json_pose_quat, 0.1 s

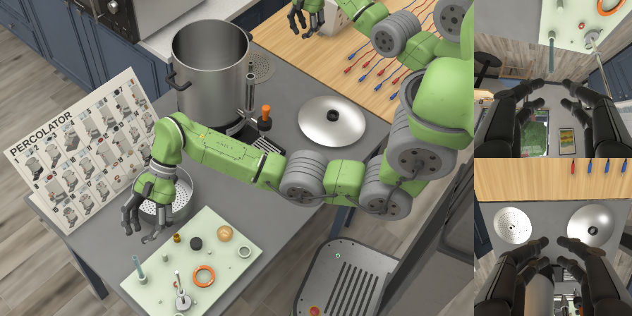R 493 -369 270, 0 0 -100, -97 26 0, 12, tips 19 -14 146, 18 14 147, -18 14 147, -18 -14 146. L 571 430 225, 2 69 -73, -100 4 1, 27, tips 19 21 147, 18 -22 146, -18 -22 147, -18 21 147. Base. Camera 137 813 1256, 26 -53 -81, -89 -45 1
{"right": {"position": [0.493, -0.369, 0.270], "rotation": [0.000, 0.610, -0.792, 0.002], "gripper": 0.012, "thumb": [0.019, -0.014, 0.146], "index": [0.018, 0.014, 0.147], "middle": [-0.018, 0.014, 0.147], "ring": [-0.018, -0.014, 0.146]}, "left": {"position": [0.571, 0.430, 0.225], "rotation": [0.263, -0.643, 0.670, 0.260], "gripper": 0.027, "thumb": [0.019, 0.021, 0.147], "index": [0.018, -0.022, 0.146], "middle": [-0.018, -0.022, 0.147], "ring": [-0.018, 0.021, 0.147]}, "base": [0.000, 0.000, 0.000]}

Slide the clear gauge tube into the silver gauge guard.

{"right": {"position": [0.494, -0.369, 0.270]}, "left": {"position": [0.577, 0.470, 0.209], "rotation": [0.287, -0.625, 0.677, 0.262], "index": [0.018, -0.022, 0.147], "middle": [-0.018, -0.021, 0.147]}}
